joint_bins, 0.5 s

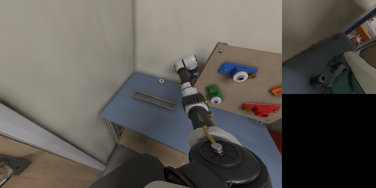R joints 49 46 50 -6 -107 84, 385 -706 906, -7 5 -100, -55 -83 0, 38, tips 15 21 125, 24 73 126, 6 73 126, -10 40 66, -22 39 60. Torso joints 284. Base. Head -30 42. Camera 105 -47 1383, 59 -37 -72, -50 -87 4

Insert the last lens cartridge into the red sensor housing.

123 126 125 130 134 134 99 128 128 128 128 128 128 128 128 128 128 128 128 128 128 128 128 128 128 128 128 128
